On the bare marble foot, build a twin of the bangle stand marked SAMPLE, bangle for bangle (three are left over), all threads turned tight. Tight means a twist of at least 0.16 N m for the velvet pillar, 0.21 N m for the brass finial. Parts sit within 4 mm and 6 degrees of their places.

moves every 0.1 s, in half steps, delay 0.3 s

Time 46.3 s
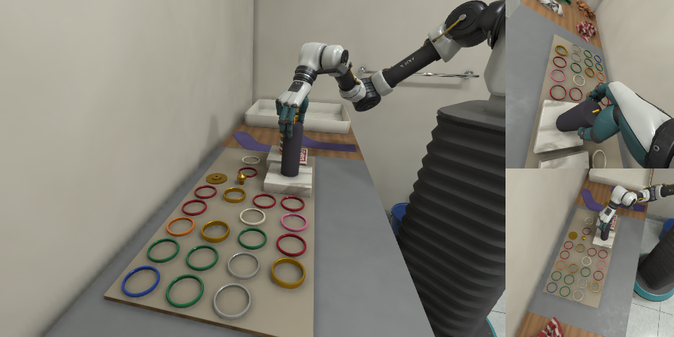C527 R533560432500600500431500428053t514512624i524580625m506580625r490541559l479540553e607545491

R502498498500616500500t502509499
R502498498502612500500t502507500i500498500m500497500r500501499
R504498498502576500500t501502500i500499500m500499500r500500501
R504498498504528500500t500499500i500501500m500501500
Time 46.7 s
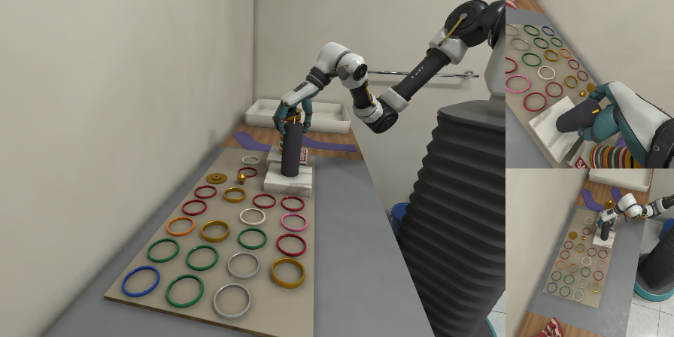C527 R532560432499600499400499492052t514512624i523579625m506579625r490541557l478542552e613558469

R502498500502466498500t500497500i500503500m500502500
R502498500502420498500t500495500i500505500m500504500
R504496500502392500500t500495500i500506500m500507500r500499503l500498503
R504496500502386500500t501497500m500505500r500499504l500499503
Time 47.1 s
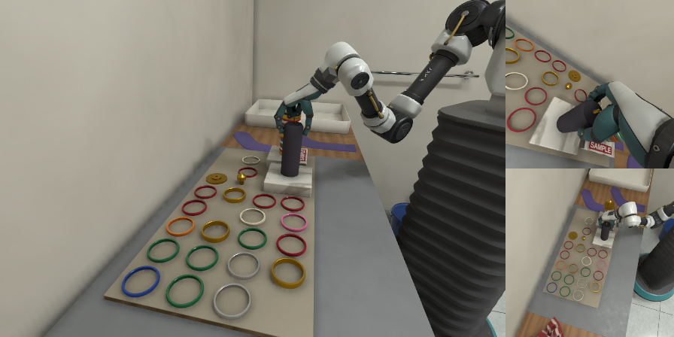C527 R532560431499600500404499528056t514510624i523580626m506580626r490542558l478542552e614560451

R504496498500386500500t501500500l500498505
R504496496500386498500l500500503
R506494496498386498500r500500502l500500503
R504494496498384498500t500501500
